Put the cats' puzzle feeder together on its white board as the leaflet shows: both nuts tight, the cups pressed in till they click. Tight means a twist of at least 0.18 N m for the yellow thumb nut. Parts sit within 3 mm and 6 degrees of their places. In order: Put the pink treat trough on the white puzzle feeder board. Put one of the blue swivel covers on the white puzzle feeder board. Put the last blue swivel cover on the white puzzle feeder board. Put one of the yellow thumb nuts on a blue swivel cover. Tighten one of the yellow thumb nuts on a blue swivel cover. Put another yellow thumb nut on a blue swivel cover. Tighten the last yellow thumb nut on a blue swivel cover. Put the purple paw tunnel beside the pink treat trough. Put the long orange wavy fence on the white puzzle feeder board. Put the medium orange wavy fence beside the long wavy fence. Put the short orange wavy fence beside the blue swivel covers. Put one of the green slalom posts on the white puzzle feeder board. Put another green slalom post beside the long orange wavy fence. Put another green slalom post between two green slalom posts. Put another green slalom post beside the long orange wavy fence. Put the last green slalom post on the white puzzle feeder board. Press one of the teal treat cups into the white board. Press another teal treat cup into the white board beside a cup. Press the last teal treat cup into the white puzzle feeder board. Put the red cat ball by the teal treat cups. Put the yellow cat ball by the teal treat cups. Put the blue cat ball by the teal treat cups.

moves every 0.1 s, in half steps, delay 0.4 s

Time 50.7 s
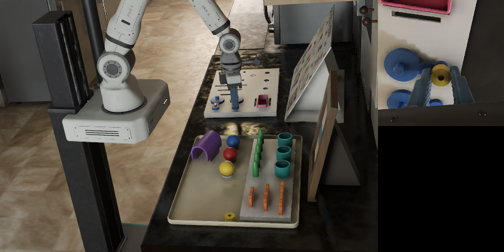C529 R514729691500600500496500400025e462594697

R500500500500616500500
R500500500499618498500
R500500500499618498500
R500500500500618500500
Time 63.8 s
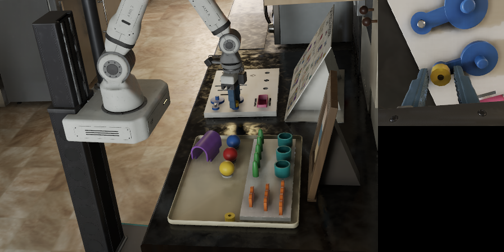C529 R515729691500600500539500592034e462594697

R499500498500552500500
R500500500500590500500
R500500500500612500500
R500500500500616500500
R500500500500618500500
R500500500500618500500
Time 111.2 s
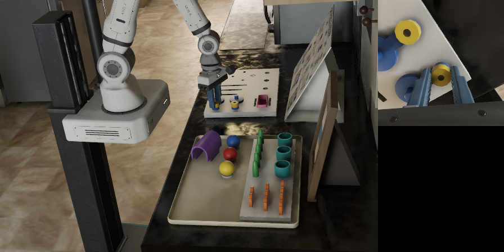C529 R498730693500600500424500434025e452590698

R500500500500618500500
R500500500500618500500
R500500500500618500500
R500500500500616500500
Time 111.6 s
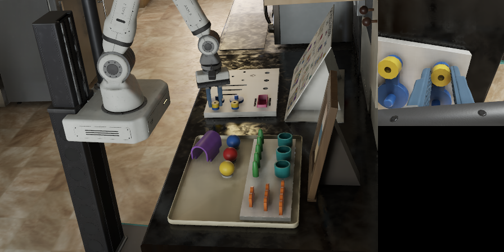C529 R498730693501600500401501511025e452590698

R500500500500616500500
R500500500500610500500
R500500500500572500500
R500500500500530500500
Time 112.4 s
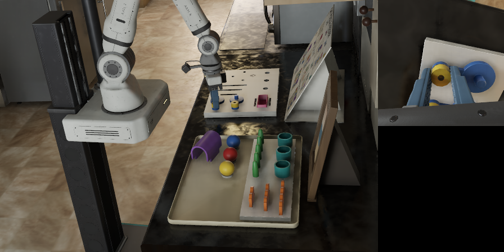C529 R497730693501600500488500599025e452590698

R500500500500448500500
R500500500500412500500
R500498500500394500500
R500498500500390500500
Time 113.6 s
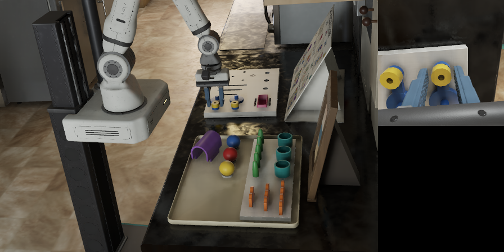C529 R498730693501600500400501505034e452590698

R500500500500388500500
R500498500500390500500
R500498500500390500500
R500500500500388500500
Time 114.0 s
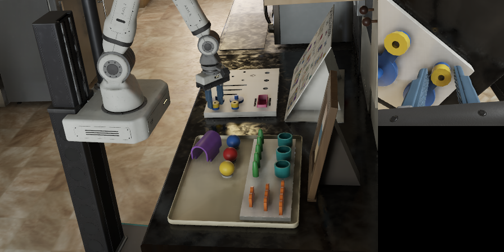C529 R498730693501600500432501427034e452590698

R500500500500388500500
R500500500500390500500
R500500500500390500500
R499500498499388498500
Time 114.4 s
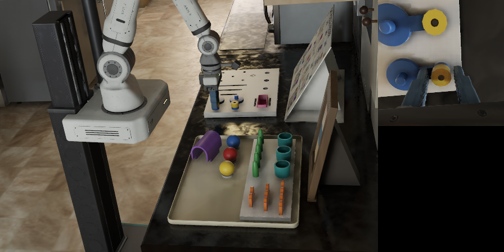C529 R498730693501600500493500400034e452590698

R500500500499388498500
R500498500500390500500
R500500500500390500500
R500500500500396500500
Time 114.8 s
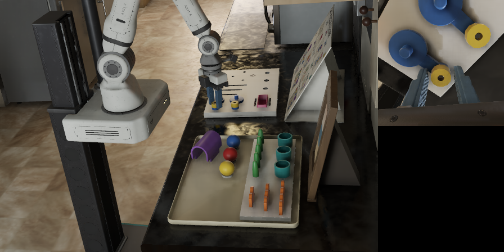C529 R498730693500600501565500424034e452590698

R498500501500432500500
R500498500500472500500
hold
hold
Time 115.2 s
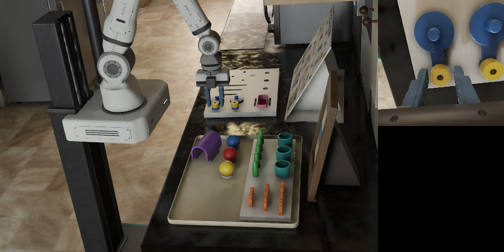C529 R498730693501600500600499491034e452590698

hold
R500500500500504500466
R500500500500514500500
R500500500500550500500
R500500500500586500500
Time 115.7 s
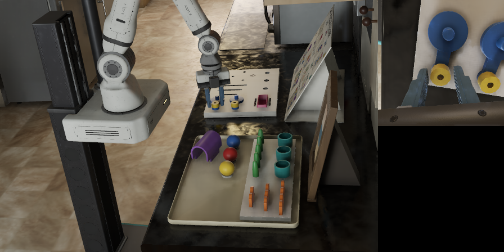C529 R498730693500600500599500512034e452590698

R500500500500608500500
R500500500500612500500
R500500500500612500500
R500500500500612500500
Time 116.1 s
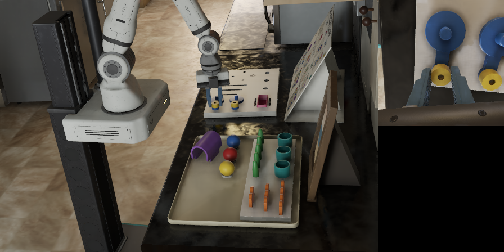C529 R497730693500600500599500489025e452590698

R500500500500612500500
R500500500500612500500
R500500500500612500500
R500500500500612500500
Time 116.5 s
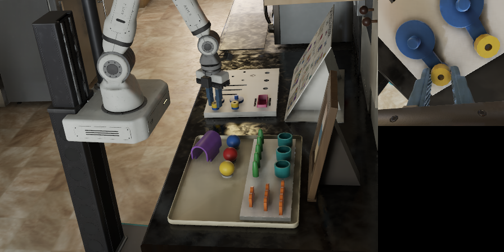C529 R497730693501600500563500423025e452590698

R500500500501612502500
R502500499501612502500
R502500499500612500500
R502500499500612500500
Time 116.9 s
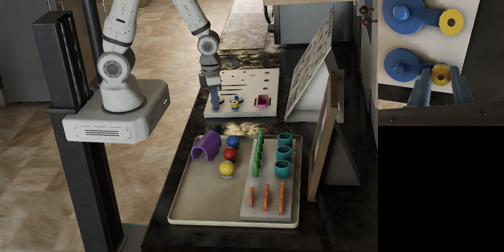C529 R497730693501600500500500400025e452590698

R502500499500612500500
R502500499500612500500
R502500499500612500500
R500500500500612500500
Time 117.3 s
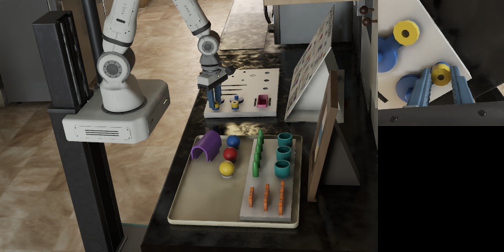C529 R497730693501600500423501436025e452590698

R500500500500612500500
R500500500500608500500
R500500500500588500500
R500500500500562500500
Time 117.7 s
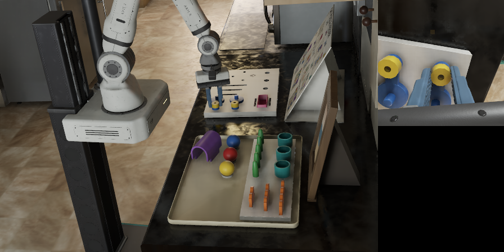C529 R498730693501600500400501509025e452590698

R500500500500532500500
R500500500500514500500
hold
hold
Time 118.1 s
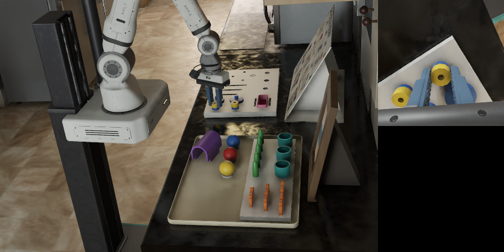C529 R498730693501600500424501565025e452590698

R500500500500518500500
R500500500500530500500
R500500500500526500500
hold
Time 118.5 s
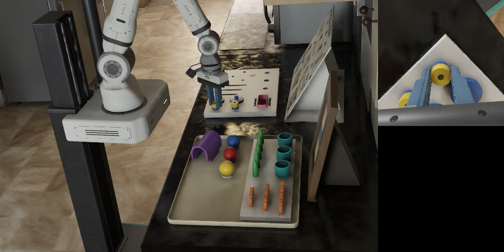C529 R498730693501600500434501575026e452590698

hold
hold
R500500500500528500500
R500500500500550500500
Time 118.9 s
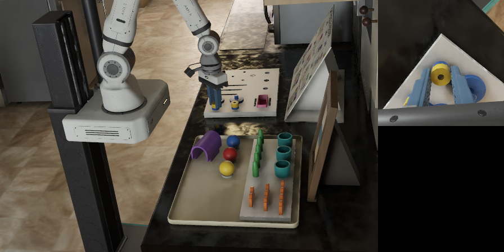C529 R498730693501600500445500584026e452590698

R500500500500542500500
R499500498500518500500
hold
hold
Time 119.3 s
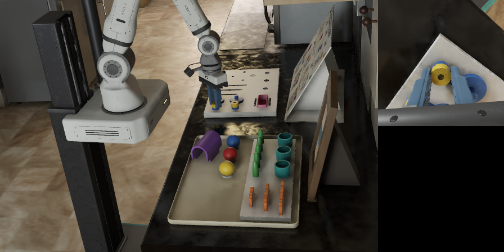C529 R498730693501600500455500589026e452590698

R500500500500492500515
R500500500500482500510
R500500500500452500500
R500500500500424500500
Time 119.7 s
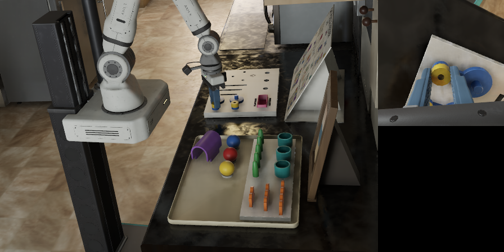C529 R498730693501600500468500595025e452590698

R500500500500408500500
R500500500500406500500
R500500500500406500500
R500500500500412500500
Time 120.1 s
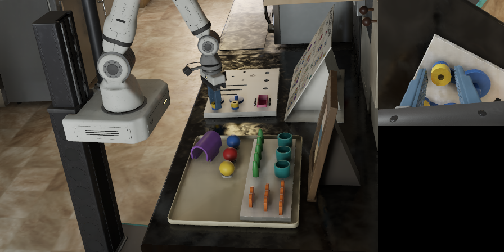C529 R498730693501600500448500586034e452590698

R499500498500442500500
R500498500500476500500
R500498500
hold
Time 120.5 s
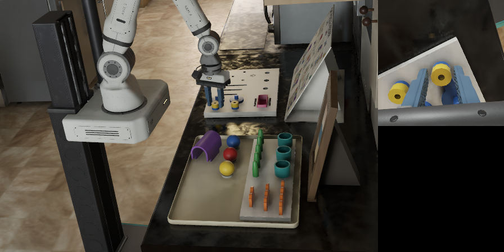C529 R498730693501600500407501536034e453590698

hold
R500500500500504500466
R500500500500514500500
R500500500500548500500
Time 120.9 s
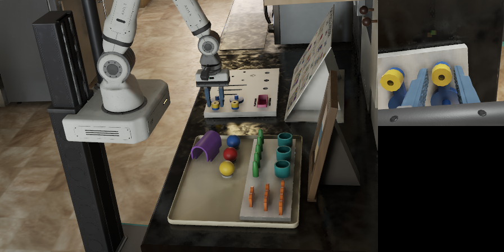C529 R498730693501600500402501519034e452590698

R500500500500578500500
R500500500500564500500
R500500500500528500500
hold
hold
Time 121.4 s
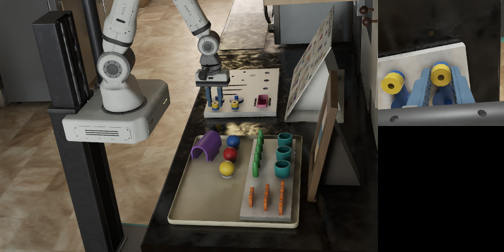C529 R498730693501600500405500532026e452590698

R500500500500514500500
R500500500500526500500
R500500500500524500500
hold
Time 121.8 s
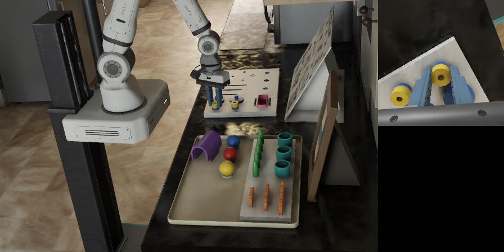C529 R498730693501600500418500557024e452590698

hold
R500500500500504500540
R500500500500502500540
R500500500500502500540
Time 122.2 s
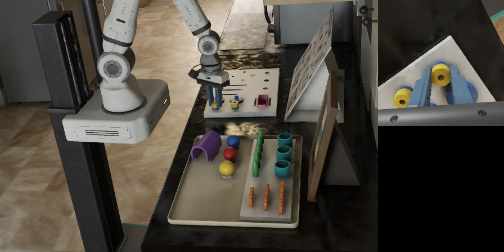C529 R498730693501600500424500565024e452590698

R500500500500502500536
hold
hold
hold
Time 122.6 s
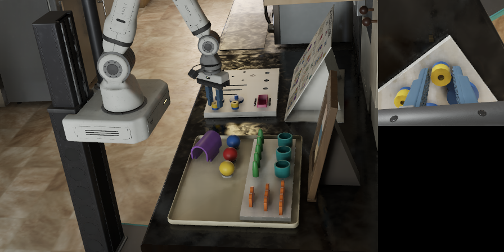C529 R498730693501600500425500566040e452590698

hold
R500498500
R498488497
R497476490
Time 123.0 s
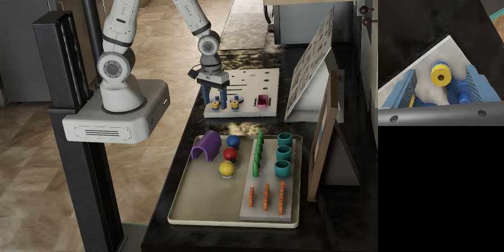C529 R498730693501600500425500567072e452590698

R493462468500498500500
R489456443500496500500
R486458418500494500500
R485466404500490500500
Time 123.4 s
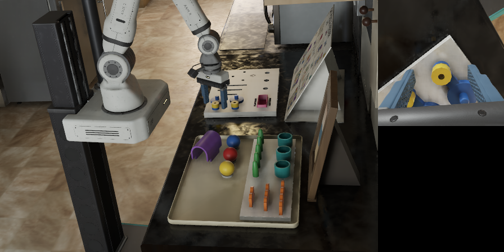C529 R497728693500600500425500567072e450589698

R484474396498488501500
R485480394498486501500
R485482394498486501500
R485484394498486501500
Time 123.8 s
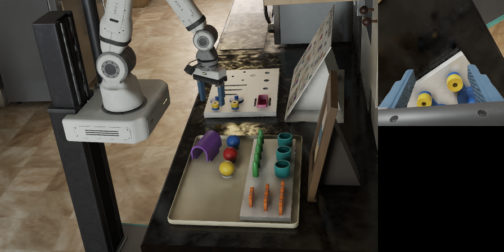C529 R495720678501600501423500563072e441587694

R482484393498488501500
R484484392498488501500
R484484392498488501500
R483488395498486501500
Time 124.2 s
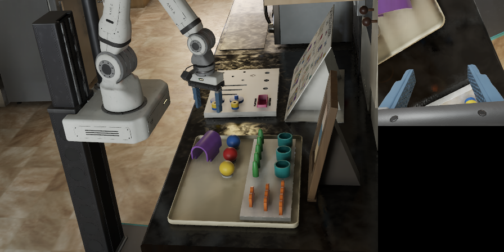C529 R492716657500600501417500556072e439587688

R484502406
R488514424498494501500
R495524454
R500526480499498498500
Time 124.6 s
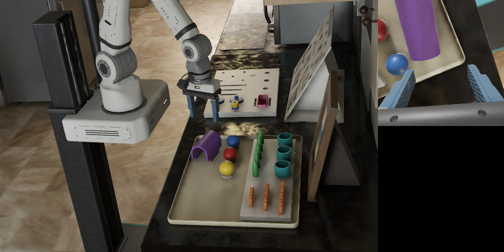C529 R488712635500600500413500548072e440588680

R500518497
hold
hold
hold
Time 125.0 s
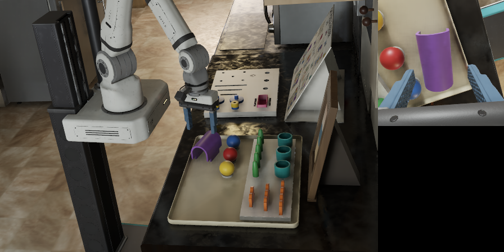C529 R487716625500600500411500546072e443591673

R504502499
R510506497
R510514497498498501500
R506520498
R502528499
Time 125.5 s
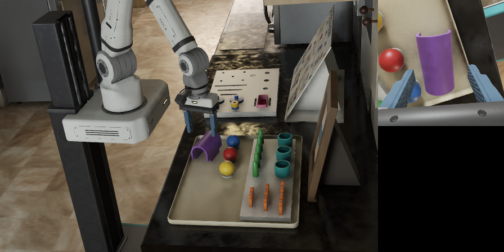C529 R487717625501600500411501546072e443591672

R502534499
R500542500
R500546500
R498542501
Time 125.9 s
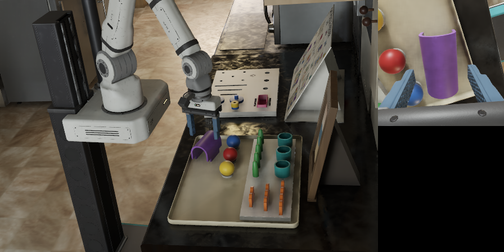C529 R488720624500600499411500545072e445593671

R498532501
R500516500
hold
hold
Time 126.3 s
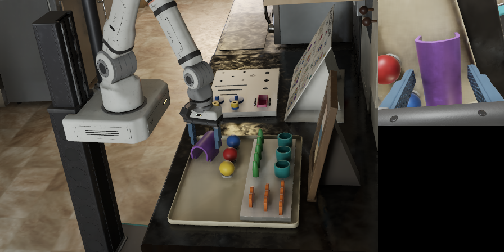C529 R488729624500600499411500545072e450596666

hold
R500500500500500500460
R500500500500500500460
R500500500500500500460
hold
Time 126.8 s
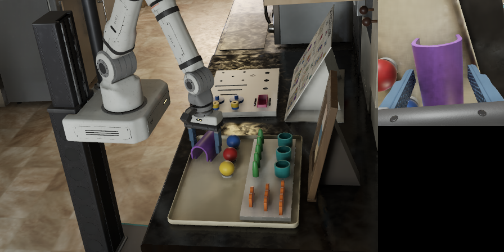C529 R488732624500600499411500545072e452598664

R498500501500500500460
R498500501500500500490
R500500500500500500490
R500500500500500500490
R499492498
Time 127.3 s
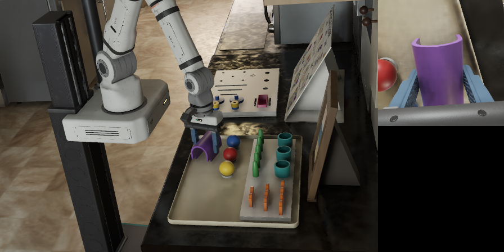C529 R488732624500600499411500545056e452598664

R494480499500502500500
R496456501
R500430507
R515416524
R530418543500496500500
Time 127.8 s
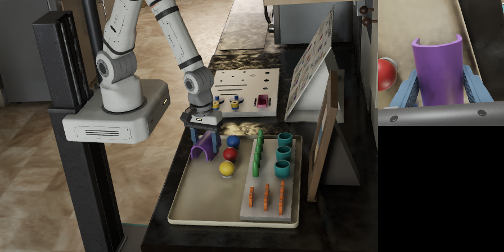C529 R488730624500600499411500545055e451597665

R545442563501492502500
R557474579501488502500
R564498592500488500500
R567508595500488500500
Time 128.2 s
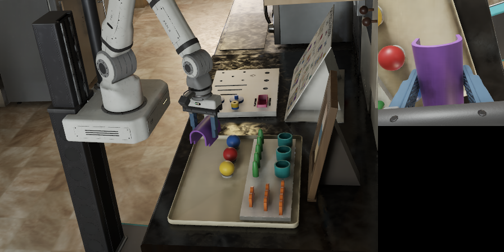C529 R490715628500600499411501545055e444591675

R565508596502488499500
R567508595502486499500
R567508595502486499500
R567508595502488499500
